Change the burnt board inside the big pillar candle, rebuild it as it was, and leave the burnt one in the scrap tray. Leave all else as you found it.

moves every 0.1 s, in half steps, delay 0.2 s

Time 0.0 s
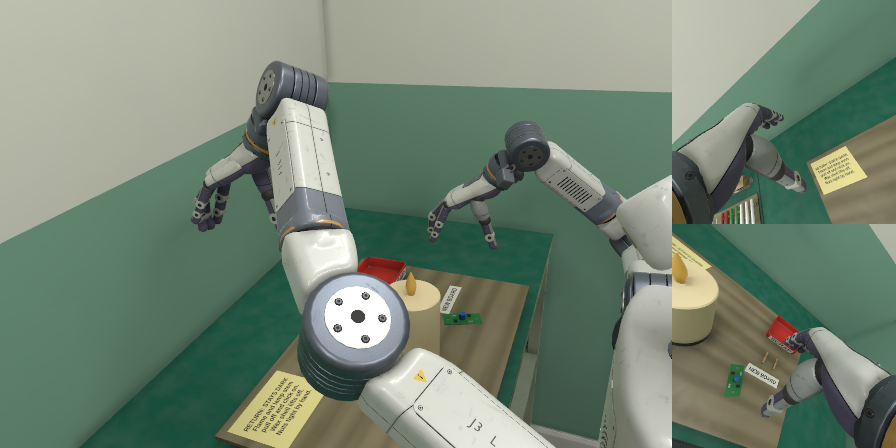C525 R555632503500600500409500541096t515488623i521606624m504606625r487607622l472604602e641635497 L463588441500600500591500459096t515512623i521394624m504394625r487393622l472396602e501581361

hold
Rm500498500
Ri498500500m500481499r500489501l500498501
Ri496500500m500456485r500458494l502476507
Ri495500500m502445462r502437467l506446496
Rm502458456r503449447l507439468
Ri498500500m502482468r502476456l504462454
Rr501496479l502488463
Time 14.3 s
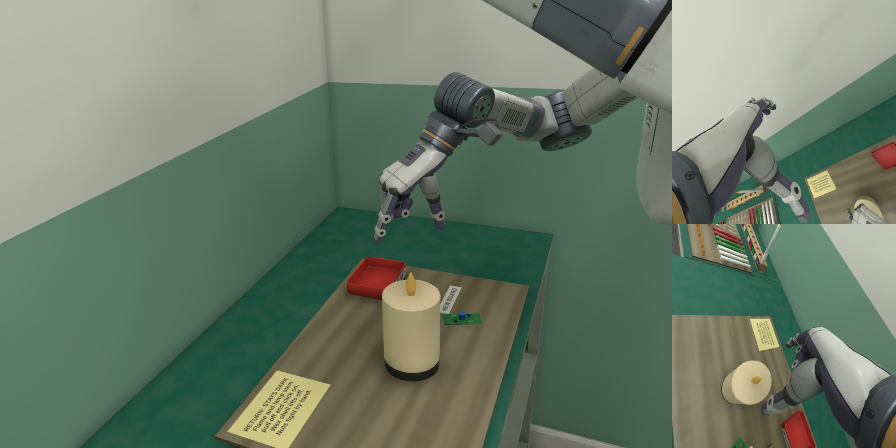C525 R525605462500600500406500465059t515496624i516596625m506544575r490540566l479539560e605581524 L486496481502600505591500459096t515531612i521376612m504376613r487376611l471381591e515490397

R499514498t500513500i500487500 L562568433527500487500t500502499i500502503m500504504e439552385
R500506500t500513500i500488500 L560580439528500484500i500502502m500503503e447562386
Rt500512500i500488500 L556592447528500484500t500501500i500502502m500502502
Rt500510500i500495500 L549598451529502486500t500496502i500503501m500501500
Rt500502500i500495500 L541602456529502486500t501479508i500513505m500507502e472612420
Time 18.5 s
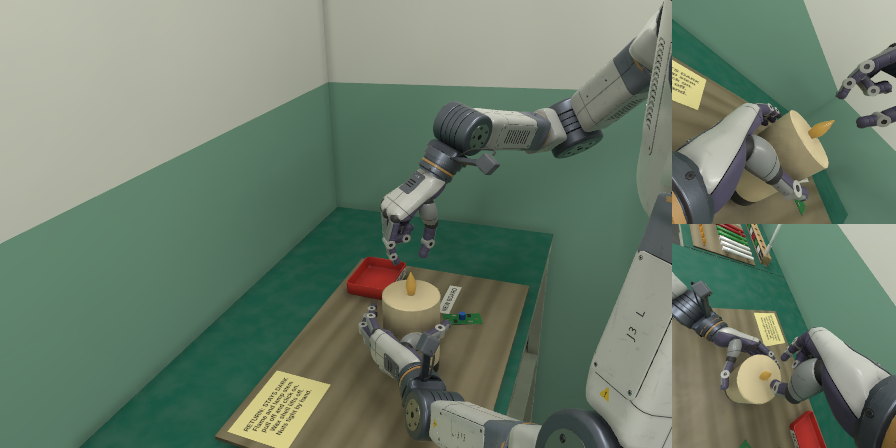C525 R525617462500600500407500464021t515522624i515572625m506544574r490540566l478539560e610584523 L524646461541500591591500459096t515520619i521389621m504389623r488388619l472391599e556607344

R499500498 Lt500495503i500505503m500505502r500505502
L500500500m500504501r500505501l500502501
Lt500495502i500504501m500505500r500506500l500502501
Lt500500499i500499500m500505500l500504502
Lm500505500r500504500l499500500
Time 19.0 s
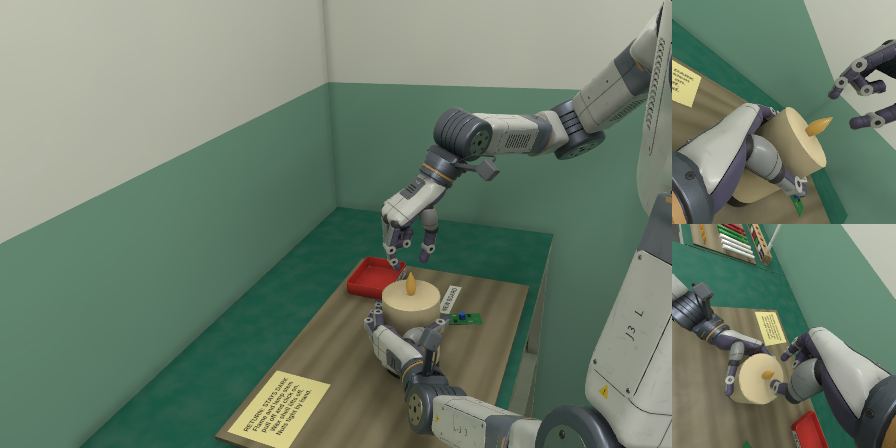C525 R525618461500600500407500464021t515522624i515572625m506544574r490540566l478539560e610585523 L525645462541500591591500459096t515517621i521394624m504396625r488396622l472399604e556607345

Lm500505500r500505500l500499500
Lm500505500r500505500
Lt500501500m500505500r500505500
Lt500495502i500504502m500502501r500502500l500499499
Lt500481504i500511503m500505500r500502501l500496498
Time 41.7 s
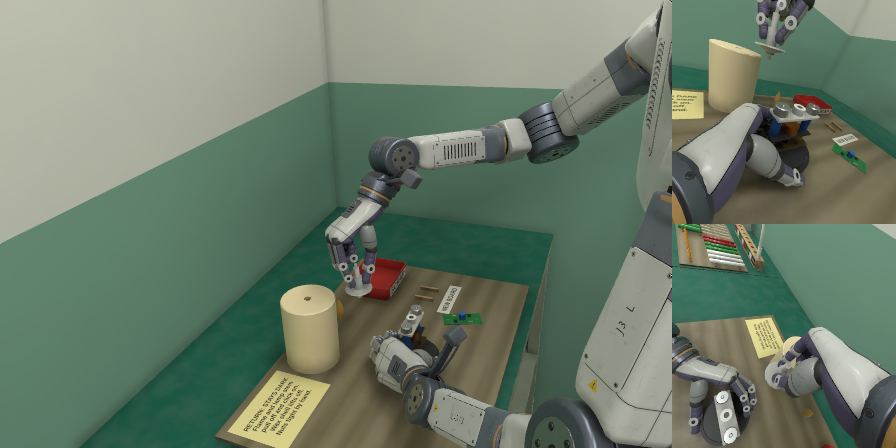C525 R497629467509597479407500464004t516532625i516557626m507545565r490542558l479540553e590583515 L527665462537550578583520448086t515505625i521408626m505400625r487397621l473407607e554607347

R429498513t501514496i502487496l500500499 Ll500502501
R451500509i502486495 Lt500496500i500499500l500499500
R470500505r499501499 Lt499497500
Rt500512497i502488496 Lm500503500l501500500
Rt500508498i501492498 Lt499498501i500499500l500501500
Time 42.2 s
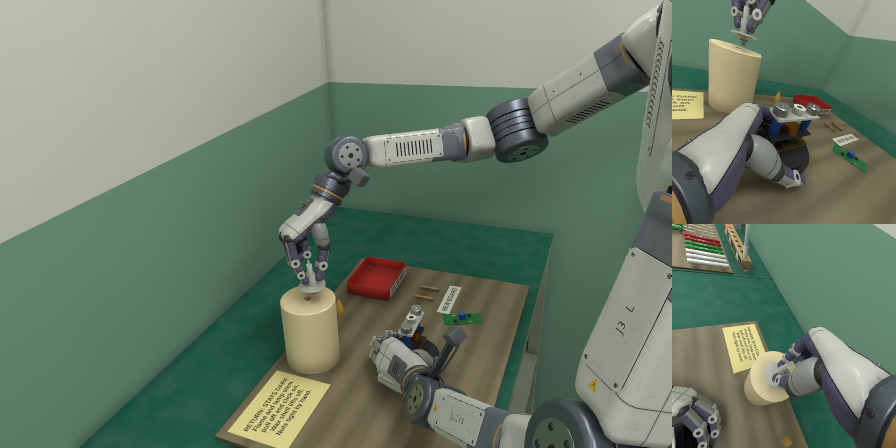C525 R480628470509597478407500464003t516532624i516557626m507545563r490542556l478541551e577579507 L527665462537550578583520448086t515505624i521408626m504400625r487397621l473407608e555607347

Rt500507498i501494498m500500501r500500501
Rm500500502r500499502l501500501 Ll500499500
R500500500l501500502 Ll500501501
Lt500497500l499501501
Ll499499500
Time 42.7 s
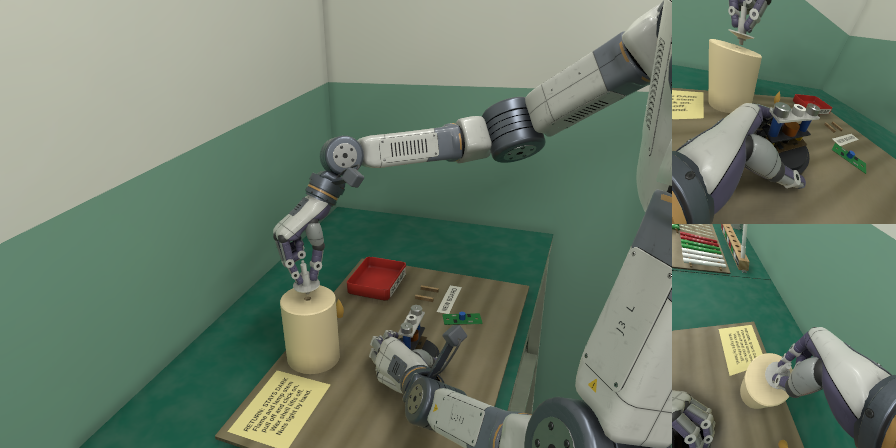C525 R479628470508597479407500464004t515532624i516557626m507545565r490542557l478541552e577579507 L527665462537550578583520448087t515506624i521407626m505401625r487398621l473406607e554607347

Ll499500500
R500500500498500501500
R502504496497500507500 Lt500498501
R503510493497500509500
R503516493
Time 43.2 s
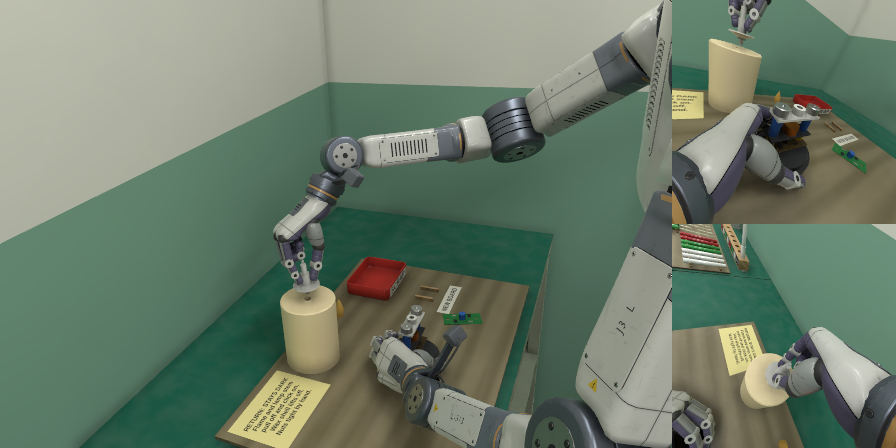C525 R479628470508597478407499464004t515532624i516557626m507545565r490542558l478541553e578579507 L527665462537550578583520448087t515507624i521407626m505401625r487398621l472408608e554607347

R501516497
R500516500
R500514500e501498502
hold
hold
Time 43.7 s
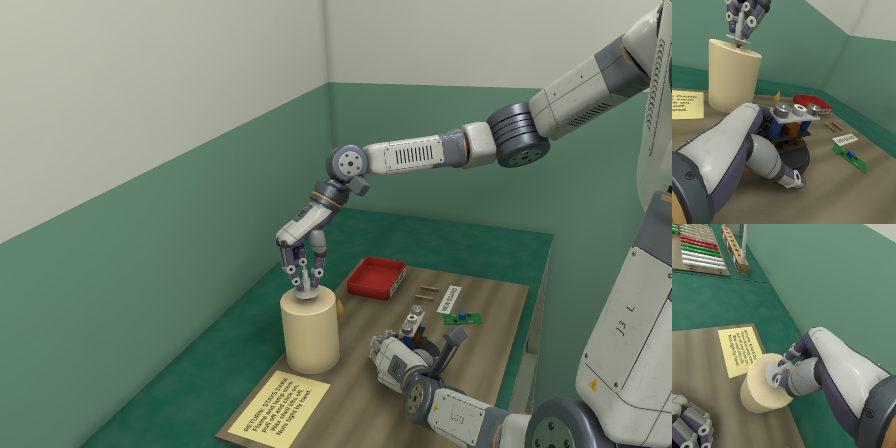C525 R479632469504597477407495464004t515532624i516557626m507545565r490542558l478541553e579581507 L527665462537550578583520448087t515507624i521407626m505401625r487398621l472408608e554607347

hold
R500500500
hold
R500502500t500504499i501496499
Rt501500500i500499500
R500504500t500498500i500502500
Rt500496500i499504500
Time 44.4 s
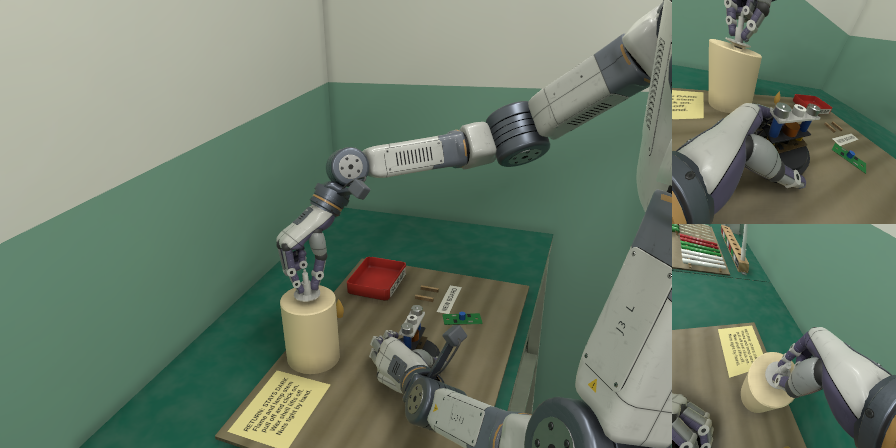C525 R479632469504597477407495464004t515532624i516558626m507545565r490542558l478541553e579581507 L527665462537550578583520448087t515507624i521407626m505401625r487398621l472408608e554607347

Rt500490500i499513499m500500502r500500502l500499501
Rt499490500i499513499m500501503r500500503l500500503
Rt500496500i500509499m499499506r500498506l500498505
Ri500503500
Rm500500503l501499503
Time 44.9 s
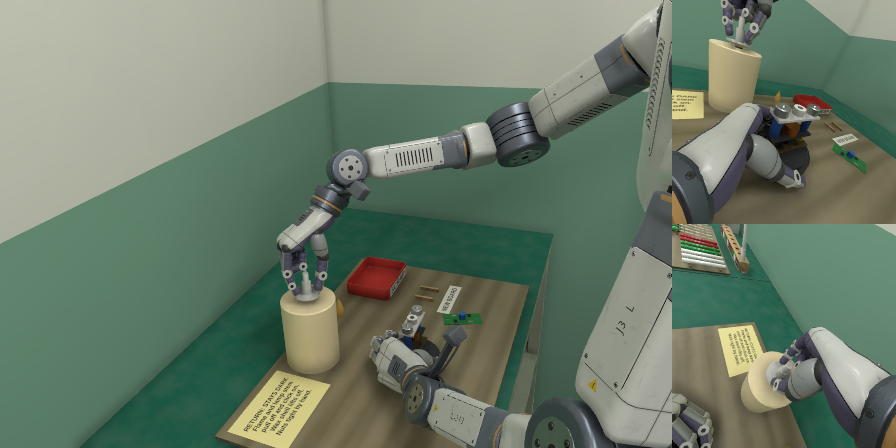C525 R479633469504597477407495464021t515522625i515570625m507545567r490542560l478541555e579581507 L527665462537550578583520448087t515507624i521407626m505401625r487398621l472408608e554607347

R500496500t500501500i500499500m500500502r500500502
R500482500i500498500m500500502l501500501
R500466500m500499503
R498442501m500500502r500500501l500500501
R502432499500502500500m500500501
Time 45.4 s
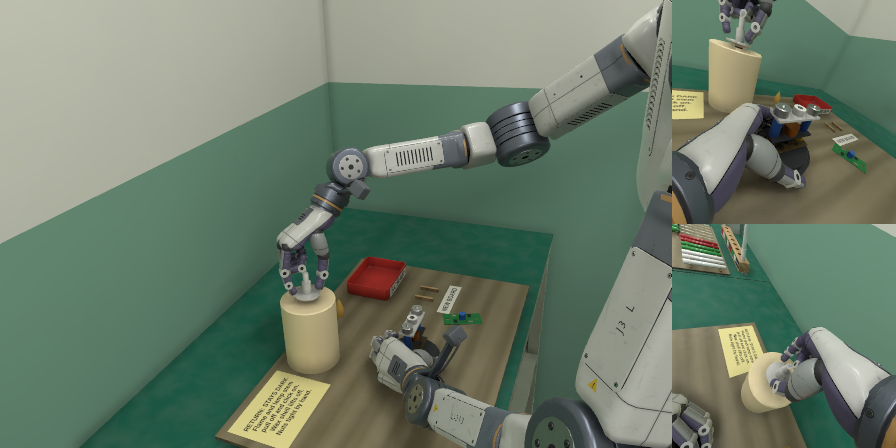C525 R480631469504597477407495464019t515523625i515571626m506544573r490540565l479539559e579580508 L527665462537550578583520448087t515507624i521407626m505401625r487398621l472408608e554607347

R520448494502516499500
R542480487503530498500
R554500484505538497500
R555502481505540497500
R553504482504540495500
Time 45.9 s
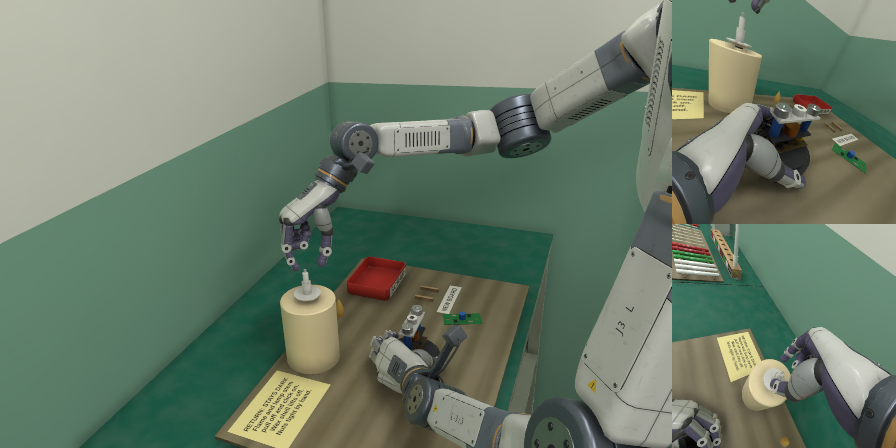C525 R484620468502598478403497477019t515523625i515570626m506544574r490540566l478539560e585581513 L527665462537550578583520448087t515507624i521407626m505401625r487398621l472408608e554607347

R553506479504540495500
R553506482506540494500
R551506483507540496500
R551508483507542496500
R551512483505542497500
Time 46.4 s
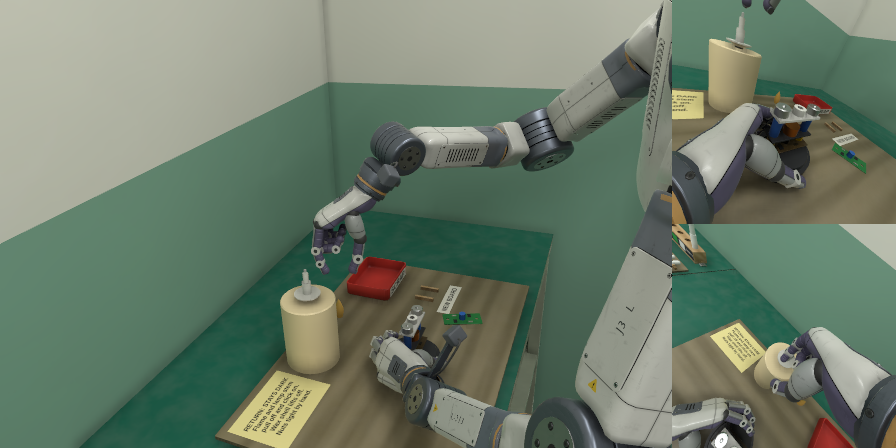C525 R497621464498598483401500511019t515523625i515570626m506544574r490540566l478539560e594588511 L527665462537550578583520448087t515507624i521407626m505401625r487398621l472408608e554607347

R550516482504540495500
R550518482506540494500
R548522483506540494500e510526467
R547526484507540496500
R543530486507540496500
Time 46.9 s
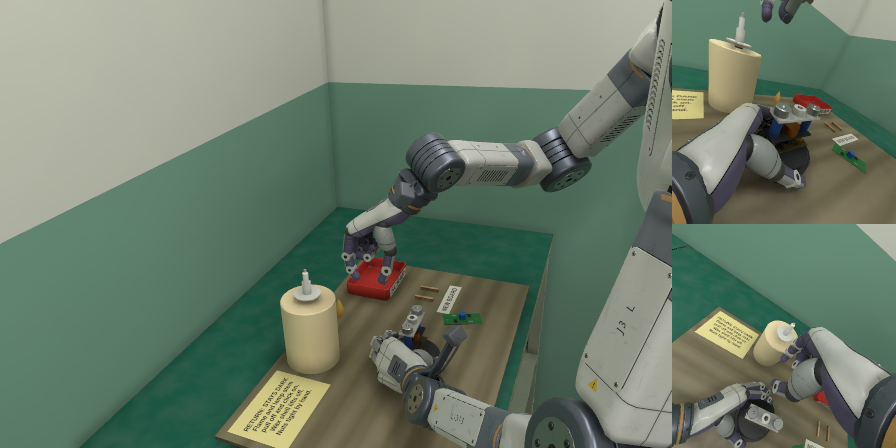C525 R510625460497599488410502545019t515523625i515570626m506544574r490540566l478539560e599596504 L527665462537550578583520448087t515507624i521407626m505401625r487398621l472408608e554607347

R541534485507540496500
R534542487506540494500
R527546490506540494500
R517548493506540494500
R511544495507540496500
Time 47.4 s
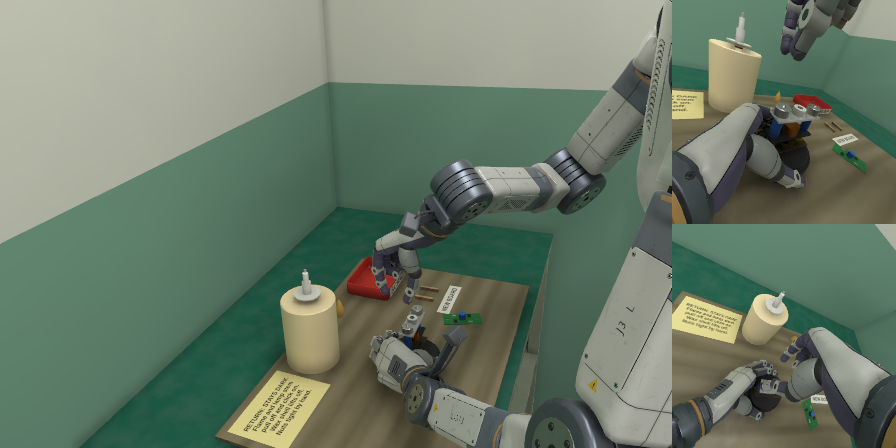C525 R520633457497600494431502572018t515523625i515570626m506544574r490540566l478539560e602603493 L527665462537550578583520448087t515507624i521407626m505401625r487398621l472408608e554607346

R507536496507540496500e488510453
R502524499505538497500e483504459
R500512500503524498500
R500504500502510499500
hold
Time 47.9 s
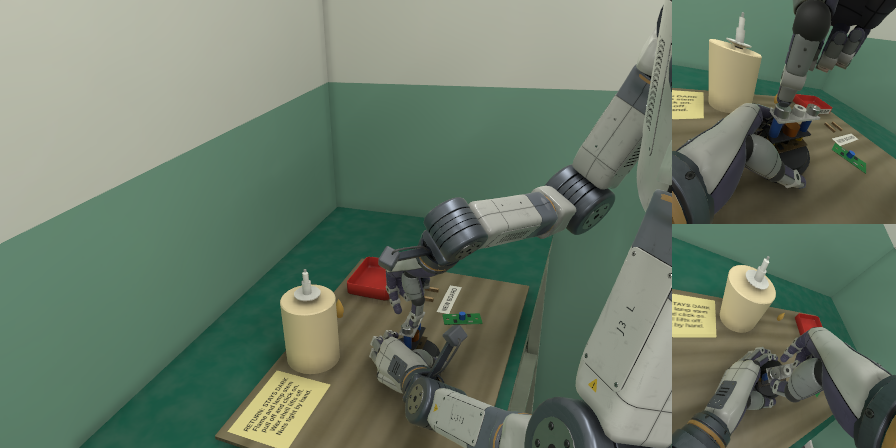C525 R522642456499600499458500591018t515523625i515570626m506544574r490540566l478539560e599605482 L527665462537550578583520448087t515507624i521407626m505401625r487398621l472408608e554607347

hold
hold
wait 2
R501512502500498500500t500505500i500494500
R504524502
R504526502500498500500t500505500i500494500
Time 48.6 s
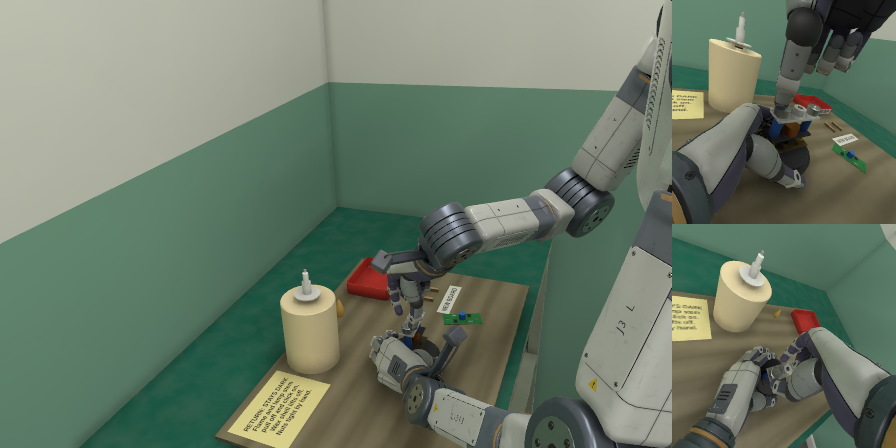C525 R522642456500600500460500592018t515523625i515570626m506544574r490540566l478539560e599605482 L527665462537550578583520448087t515507624i521407626m505401625r487398621l472408608e554607347

R503518501t499505500i500494500
Rt499504500i500494500
Rt500499500i501494500
Rt501508498i502491497
R500502500500492500500t502523492i504478491m500500497r500500497l501500498
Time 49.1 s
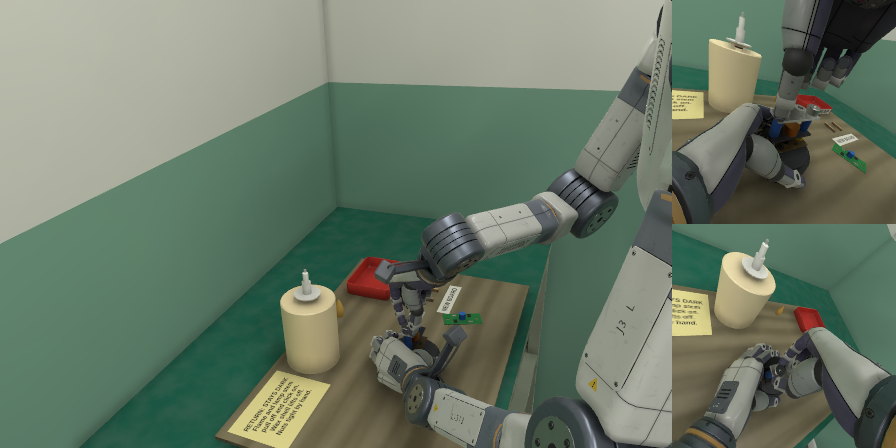C525 R523646456500600500459500591008t515529625i515562626m506544574r490540566l478539560e601606482 L527665462537550578583520448087t515507624i521407626m505401625r487398621l472408608e554607347

R500502500500454500500t504536484i506467482
R498500501500410500500t505538482i507464480m500500497r500500497l501500497e528478597
R498500501500384500500t505538481i507463479m500500497r500500497l501500497
R500500500500380500500m500500497e525444625
R500500500499378498500m500500497r500500497l500500498
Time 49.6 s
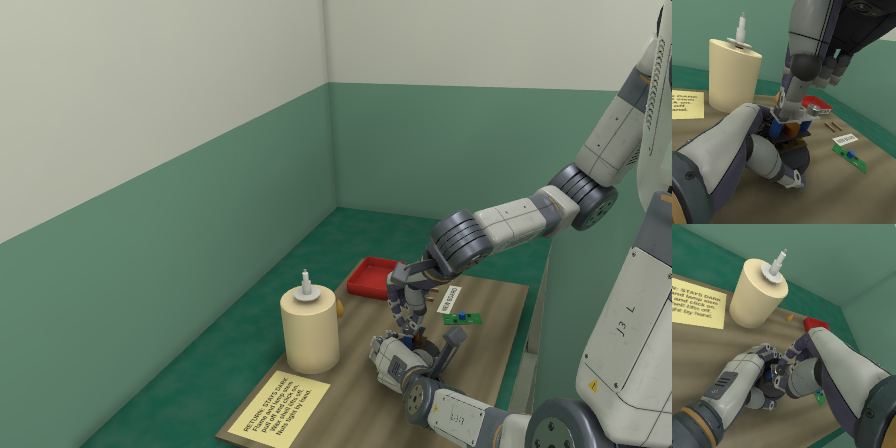C525 R523646456500600500427500569006t516531624i516560625m506544571r490540563l479539557e605602497 L527665462537550578583520448087t515507624i521407626m505401625r487398621l472408608e554607347

R500500500497384499500t504537482m500500497r500500497l500500498
R500500500498424501500
R500500500498466501500m500500497r500501497l500501498
hold
Rm500500497l500501498
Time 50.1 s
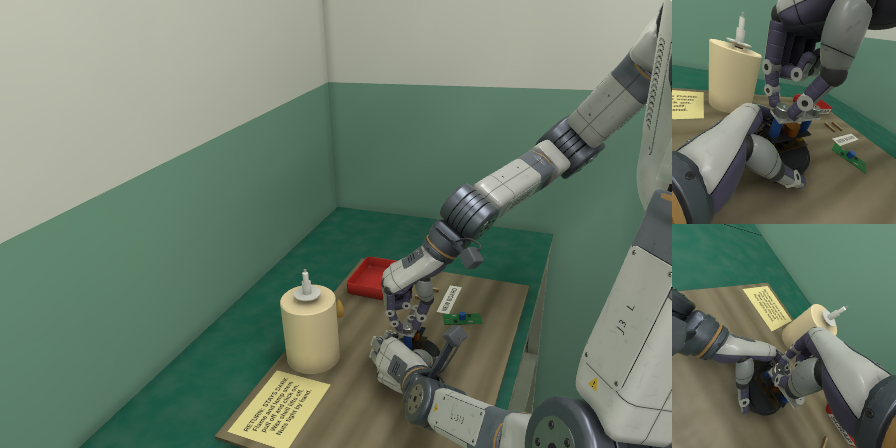C525 R523646456500600500400500492005t516532624i516560625m507544567r490540559l479539554e607589516 L527665462537550578583520448087t515507624i521407626m505401625r487398621l472408608e555607347

hold
Rt501520493i503480492m500500499
R500498500t500501500i500499500m500500501l500500501
Rt500498500i500502500
Rt500496500i500504500
R500492500t500496499i500505499m500500502r500500502l500500502
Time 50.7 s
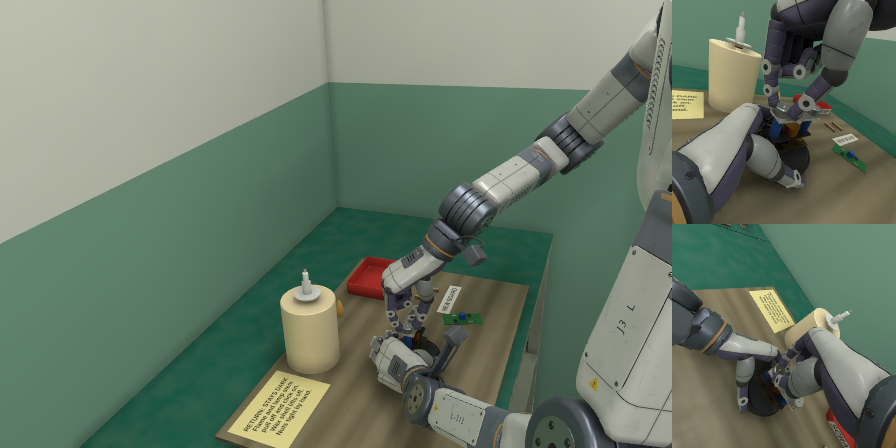C525 R523646456500600500400500490008t516530624i515562626m507544564r490541557l478541552e607589517 L527665462537550578583520448087t515507624i521407626m505401625r487398621l472408608e555607347

R500480500t500497500m500499505r500498503l501499504
R500478500t500499500m500500504r500499505l500500503
R500486500l500500503
Ri500499500m500500502l500500502
Rr500500502
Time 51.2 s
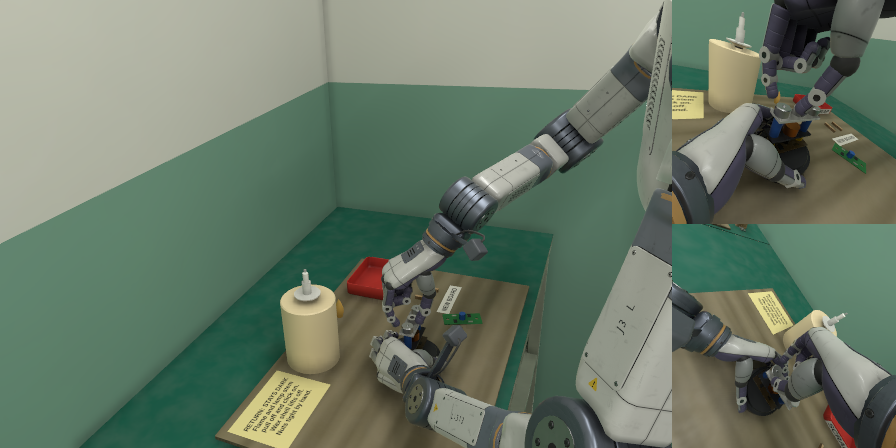C525 R523643456500600500400500490014t515526624i515567625m507544569r490540561l478540556e606588517 L527665462537550578583520448087t515507624i521407626m505401625r487398621l472408608e554607347

Rm500500502r500500502l501500502
R500500500500506500500t500504500i500496500m499500504r500500503l501499502
R500500500500536500500e499522477
R500502500500570500500t500504500i500496500
R499502498500590500500t499504500i500496500
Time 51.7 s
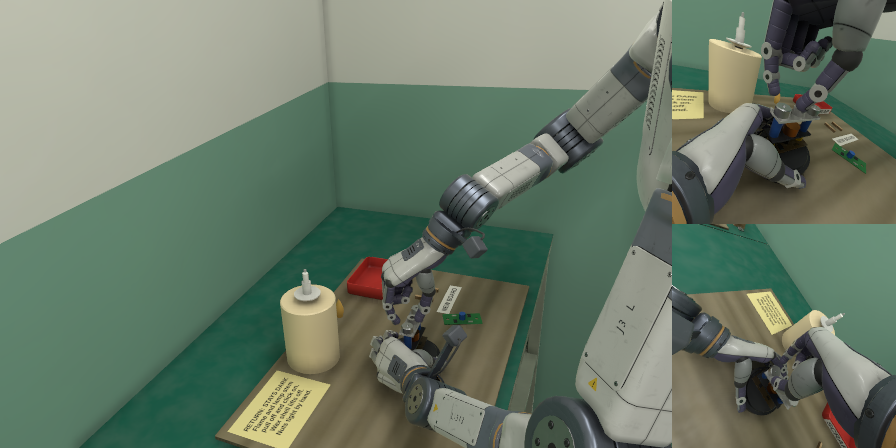C525 R523643456500600500400500499009t516529624i516564625m506543573r490540565l479539559e606590516 L527665462537550578583520448087t515507624i521407626m505401625r487398621l472408608e554607347

R499502498500596500500i500496500e487556408
R500502500500598500500t499504500
R500502500502598499500t500503499i500496499
R500502500502596499500t501514495i502486495m500500498r500501498l500500498e468532397
R500502500502592499500t501504499i501495499m501500500r500501500l500501500
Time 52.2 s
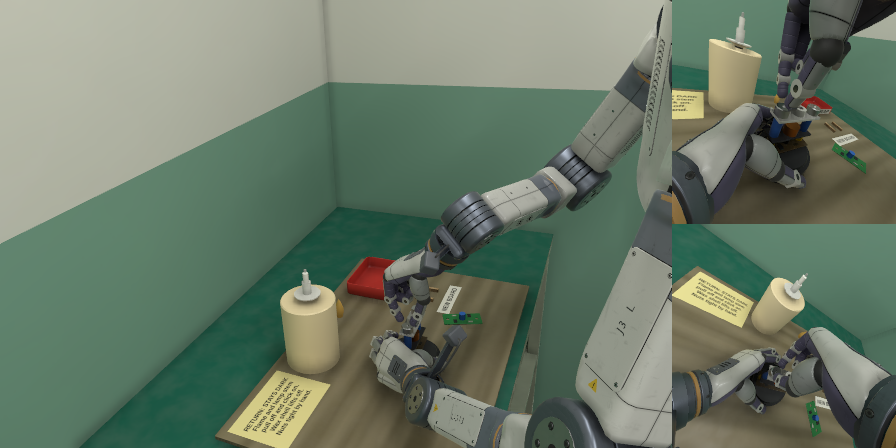C525 R523643456500600499428501570002t515534624i516559625m506543574r490540566l479539559e603602494 L527665462537550578583520448087t515507624i521407626m505401625r487398621l472408608e554607347

R500512500502562499500t502512496i502489496m500500498r500501498l500500498
R502518499502520499500t502512496i502489495m500500497r500500497l501500497
R501516502501460502500t500494502i499506502m500500501r500499501l500500501
R501512502500410500500t500494502r500500502l500500502e532480596
R501512502502382499500t499493503i499508503r500500502l500500502e536462627
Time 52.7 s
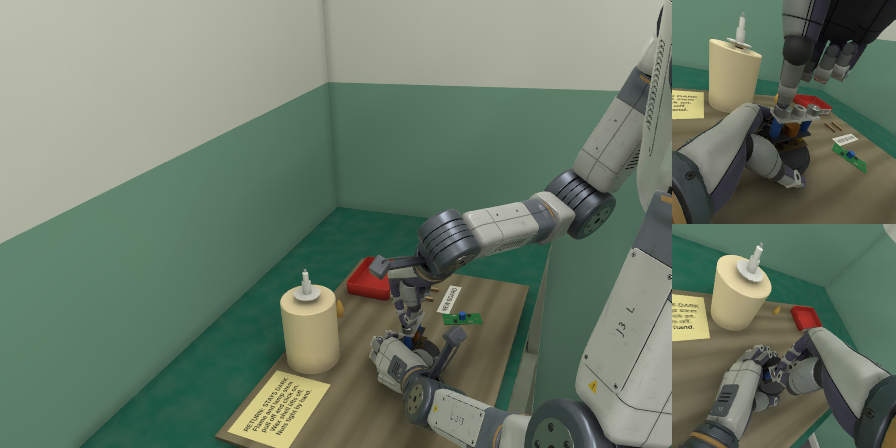C525 R523644456499600500456500590000t516541622i517552623m506543571r490540563l479539557e600605483 L527665462537550578583520448087t515507624i521407626m505401625r487398621l472408608e554607347

R504512502501374497500t499493503r500500501l500500501e532448632
R506512501501374497500t498492503e525436625
R506514501501374497500t498491503i499500500e512424617
R507514503499374498500t497489503i500499500e494412604
R507514503499376498500t496488503e473404590
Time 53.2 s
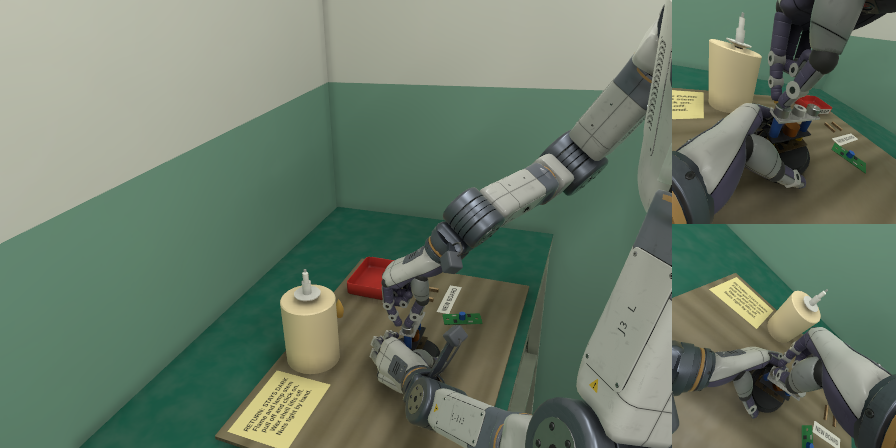C525 R522644455500600500401500510000t517541623i516559626m506543574r490540566l478539559e605592513 L527665462537550578583520448087t515507624i521407626m505401625r487398621l472408608e554607347

R506516506500390500500t496487503e457406566
R504516507500404500500t496486503e444412546
R504516509500414500500t496486502e439420528
R503516512502418499500t495485502e441436512
R502516513502422499500e452460496
